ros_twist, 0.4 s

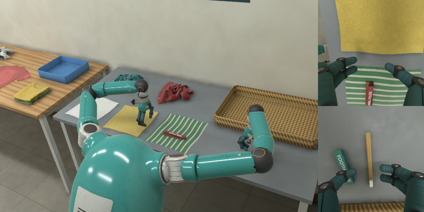R 484 -433 49, 1 1 -100, -2 100 1, 50, tips 0 -41 140, 12 25 131, -12 26 131. L 475 169 59, 1 0 -100, 100 0 1, 60, tips 0 39 137, 12 -38 138, -12 -38 139. Base. Camera -703 -715 1153, 69 46 -56, 50 -86 -10

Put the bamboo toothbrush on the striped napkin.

right_twist: {linear: {x: 0.000, y: -0.001, z: -0.026}, angular: {x: 0.00, y: 0.00, z: 0.00}}
right_gripper: {position: 0.036}
right_thumb: {thumb_x: 0.000, thumb_y: 0.027, thumb_z: -0.023}
right_index: {index_x: 0.000, index_y: -0.006, index_z: -0.001}
right_middle: {middle_x: 0.000, middle_y: -0.005, middle_z: -0.001}
left_twist: {linear: {x: 0.000, y: 0.000, z: 0.000}, angular: {x: 0.00, y: 0.00, z: 0.00}}
left_gripper: {position: 0.060}
left_thumb: {thumb_x: 0.000, thumb_y: 0.000, thumb_z: 0.000}
left_index: {index_x: 0.000, index_y: 0.000, index_z: 0.000}
left_middle: {middle_x: 0.000, middle_y: 0.000, middle_z: 0.000}
cmd_vel: {linear: {x: 0.000, y: 0.000}, angular: {z: 0.000}}
